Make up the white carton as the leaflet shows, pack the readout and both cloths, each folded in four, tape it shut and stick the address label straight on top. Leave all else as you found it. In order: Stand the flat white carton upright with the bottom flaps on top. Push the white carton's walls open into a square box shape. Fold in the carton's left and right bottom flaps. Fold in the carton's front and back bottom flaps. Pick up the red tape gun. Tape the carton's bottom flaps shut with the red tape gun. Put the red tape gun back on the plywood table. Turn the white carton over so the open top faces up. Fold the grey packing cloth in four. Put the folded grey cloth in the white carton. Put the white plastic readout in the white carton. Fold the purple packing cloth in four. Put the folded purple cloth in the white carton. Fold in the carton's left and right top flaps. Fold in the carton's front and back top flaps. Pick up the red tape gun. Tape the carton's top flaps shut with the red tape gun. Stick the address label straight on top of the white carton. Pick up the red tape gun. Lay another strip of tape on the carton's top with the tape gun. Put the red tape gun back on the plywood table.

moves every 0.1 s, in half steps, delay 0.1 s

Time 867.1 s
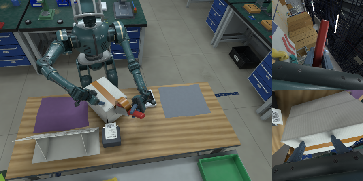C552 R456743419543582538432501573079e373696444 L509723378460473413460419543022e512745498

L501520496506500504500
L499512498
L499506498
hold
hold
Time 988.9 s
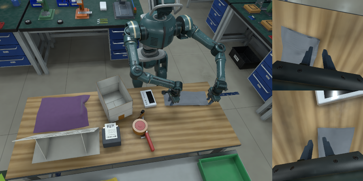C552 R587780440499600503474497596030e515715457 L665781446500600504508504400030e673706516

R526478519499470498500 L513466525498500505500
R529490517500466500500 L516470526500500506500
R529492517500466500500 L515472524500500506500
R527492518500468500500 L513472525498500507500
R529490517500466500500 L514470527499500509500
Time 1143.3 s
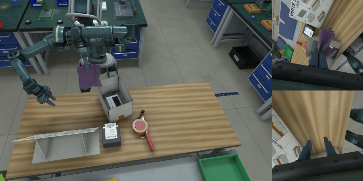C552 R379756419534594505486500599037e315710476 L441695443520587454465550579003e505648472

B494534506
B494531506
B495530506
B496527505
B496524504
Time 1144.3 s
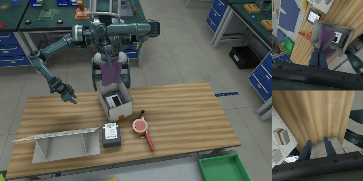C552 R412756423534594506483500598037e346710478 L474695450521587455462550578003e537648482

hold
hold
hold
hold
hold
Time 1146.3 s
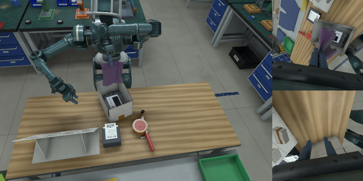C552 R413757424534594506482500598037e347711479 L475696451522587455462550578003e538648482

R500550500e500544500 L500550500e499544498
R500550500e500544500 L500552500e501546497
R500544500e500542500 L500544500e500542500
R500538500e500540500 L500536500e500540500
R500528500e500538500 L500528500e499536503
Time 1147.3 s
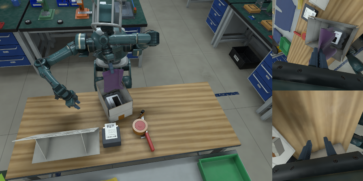C552 R413774424534594506482500598037e347727479 L475712451522587455462550578003e538665483

L497520503503500501500
L493538509505500502500
L491544512507500502500
L491542512508500504500
L491542512508502504500
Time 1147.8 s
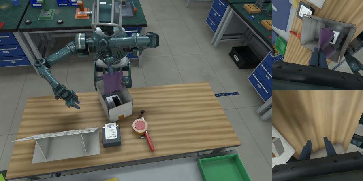C552 R413774424534594506482500598037e347727479 L474720452520589459461546580003e537667480

L491542512506502504500
L491544512505500502500
L491542512507500502500
L493542511508500504500
L493542509508500504500
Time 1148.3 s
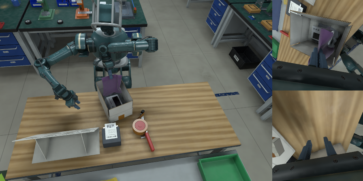C552 R413774424534594506482500598037e347727479 L471732456518592464460540583003e536672476

L496534506
L500528500
L501524497
L501522497
L501514497
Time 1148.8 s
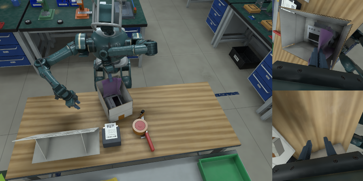C552 R413774424534594506482500598037e347727479 L471740456517593466460537583003e536676473

L500504500
hold
hold
hold
L500500500
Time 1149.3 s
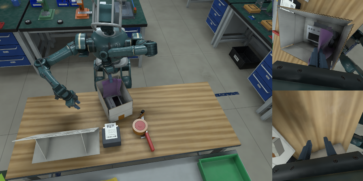C552 R413774424534594506482500598037e347727479 L471742456517593466460537583003e535677473

hold
hold
hold
hold
hold
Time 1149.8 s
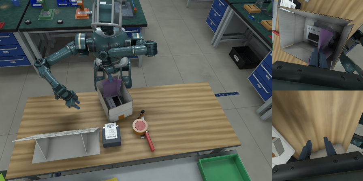C552 R413774424534594506482500598037e347727479 L471742456517593466460537583003e535677473

hold
hold
hold
hold
hold
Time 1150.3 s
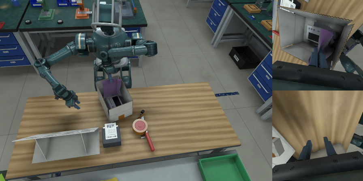C552 R413774424534594506482500598037e347727479 L471742456517593466460537583003e535677473

hold
hold
hold
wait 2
L504508492
L509518482
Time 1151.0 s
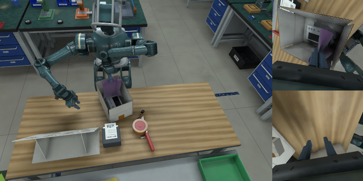C552 R413774424534594506482500598037e347727479 L471742456517593466460538583003e535677473

L511522477
L510520480
L510520480
L510522480
L510524480499500503500e512508498
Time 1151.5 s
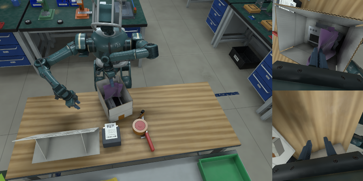C552 R413774424534594506482500598037e347727479 L474748450517593467460537584003e538680471

L512524479
L511524477499500503500
L511524477499500503500
L509524478
L510524480499500503500
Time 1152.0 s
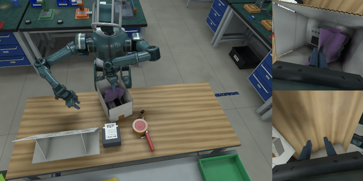C552 R413774424534594506482500598037e347727479 L477754444515593466459537583003e541684470

L511524477
L511524477499502503500
L510524480499502503500
L510522480499500503500
L506514487
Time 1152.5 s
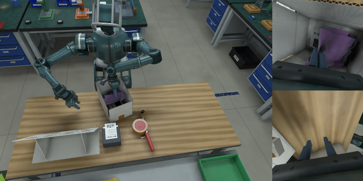C552 R413774424534594506482500598037e347727479 L480761438512593464458537583003e544689468

hold
hold
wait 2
L506510492499500503500
L509522482498500505500
L511526477
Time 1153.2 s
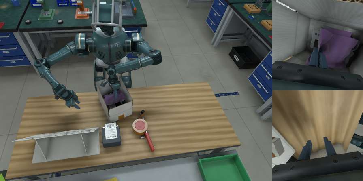C552 R413774424534594506482500598037e347727479 L480763436512593464458537583003e545691468

L511526477499500503500
L511526477498500505500
L511526477498500505500
L511524477498500505500
L510522480
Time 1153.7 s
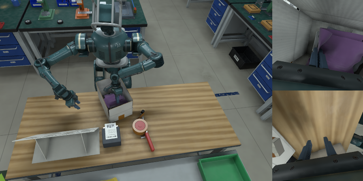C552 R413774424534594506482500598037e347727479 L484770430508592462456537582003e548696468

L506514487499500503500
hold
L500500500
hold
hold
L503504497
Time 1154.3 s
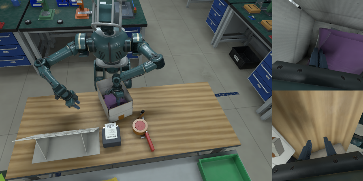C552 R413774424534594506482500598037e347727479 L485774427506592461455537581003e550698467

L505510490499500498500
L507512485
L507512485
L509512484498500501500
L507514485
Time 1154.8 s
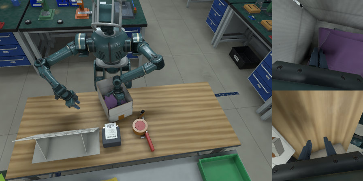C552 R413774424534594506482500598037e347727479 L487776423507592461456538581003e550700467

L505510490
L502504495499500498500
hold
hold
L499498498498500501523
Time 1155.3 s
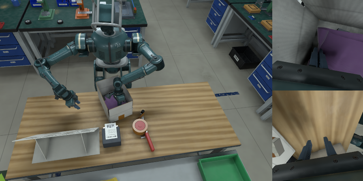C552 R413774424534594506482500598037e347727479 L488778421507591460456539581003e550701467

L501498496496500499500
L502500495
L503502497497500497500e496494499
L502500495495500498500e491492499
L501498496495500498500
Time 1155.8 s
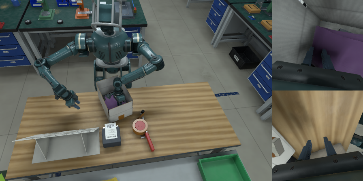C552 R413774424534594506482500598037e347727479 L488778420509590457456542579026e549701467

L502496493495498498500
L505492490495498498500
L505488490495500498500
L506486492495500498500
L502484495
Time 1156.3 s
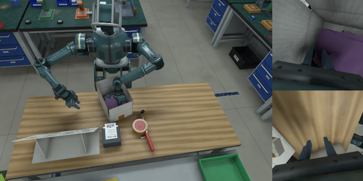C552 R413774424534594506482500598037e347727479 L489776418511587453457547577026e549699467

L501482497499500498500
L500480500
L500480500
L500480500501500497500
L500480500
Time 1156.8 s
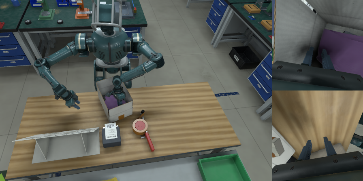C552 R413774424534594506482500598037e347727479 L489771418512587452457548577026e549697468

L497472503504500499500
L496462508506500500500
L495458510508500499500
L495460510510500499500
L495460510510500499500
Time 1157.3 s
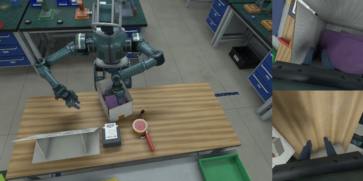C552 R413774424534594506482500598037e347727479 L488761419513589457458544579026e549692469

L495462510508500499500
L498476507
hold
hold
hold
hold
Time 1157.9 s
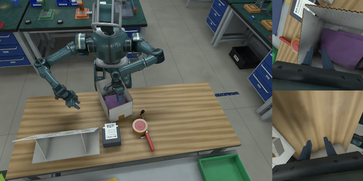C552 R413774424534594506482500598037e347727479 L488755421513591461458541581026e548689470

R502478518499496504463 L501480496503494501500
R504454537497494510500 L500458494503486503500
R507444544495494510500 L500448494502484506500
R507446544497494510500 L500450494502484506500e490476508
R507448544497492510500 L501452491503484503500
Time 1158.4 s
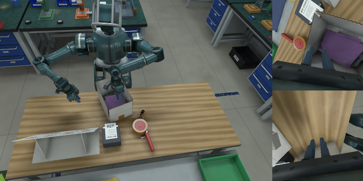C552 R415764432528596505479501598011e345724480 L488746420514592464449538578026e548687471

R508450542497492510500 L501454491503482503534
R516460539499494509500 L505472490504478505500
R527472535499494509500 L506488487505472507500
R530478532499494509500 L507498485505468509500
R531478534498494507500 L508498487505468509500
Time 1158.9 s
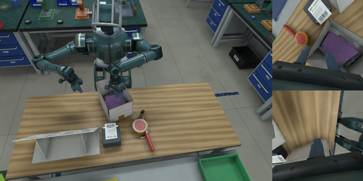C552 R419754443519598504472502596000e346720479 L489738417516594471432532566053e544683471

R531478534496494508500 L508498487505468507500
R533478533497494510500 L506498487505468507500
R532478531499494509500 L505498485505468509500
R530478532498494507500e527476476 L505498485505468509500
R531478534498494507500 L506496487505468507500
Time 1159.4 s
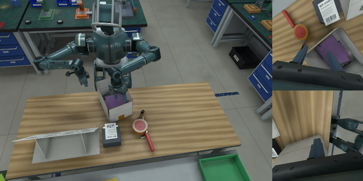C552 R428748452510599502467501594000e352716472 L491737413516597481412522542060e541685470

R531478534498494507500 L506496487505468507500
R530478532496494508500e533464478 L505498485505468509500
R532478531496494508500e531456481 L505498485505470509500
R535488526498496507500e539466478 L506500487505472507500
R539500520499496504500e540482475 L504504488505472507500
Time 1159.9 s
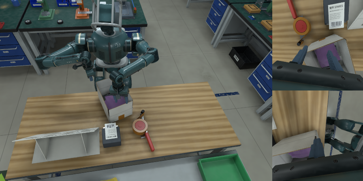C552 R437742461503600499461502592000e361707465 L492736409513599491402514515060e538686468

R540504518499496504500e542488475 L504508488505472507500
R539504516e547488477 L505508490505472507500
R542504517499498503500 L507508489505472507500
R542504517499498503500 L504506488505472507500
R539504516499496503500 L504506488505472507500
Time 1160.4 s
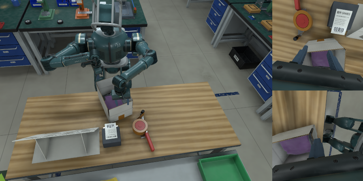C552 R448743467499600499459501591000e374703459 L494739406507600498401507489060e536689466

R539504516499496504500 L504506488505472507500
R540504518499498504500 L504508488505472507500
R540506518499498503500 L504510488505474507500
R538518516 L502526495502480506500
R534528513 L498546501501486504500
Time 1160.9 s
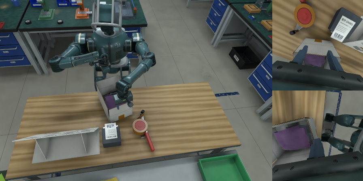C552 R459744471495600498457500590000e388700454 L495741403500600504407502464060e534692465

R534532513500500500500 L499554503501490504500
R532530514 L499550503501492504500
R520520510 L499530503
L500510500500498500500
hold
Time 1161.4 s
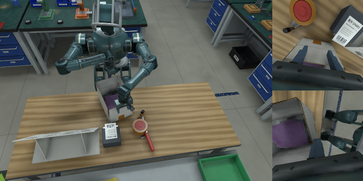C552 R466751475495600498457500590000e398703452 L495752404497600505410500457060e537698464

hold
R501500496 L496500508
R504500492 L491498516
R505500490 L490498519
R505500490 L490500519
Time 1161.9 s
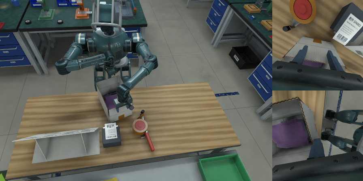C552 R467751474495600498456500590000e398703452 L493752406498600505410500456060e538697464

R506502487497500499500 L489502517
R507502485 L491502516
R509504482496500499500 L493502515
R509504482495500498500 L493504517e506490504
R509504482 L491504518
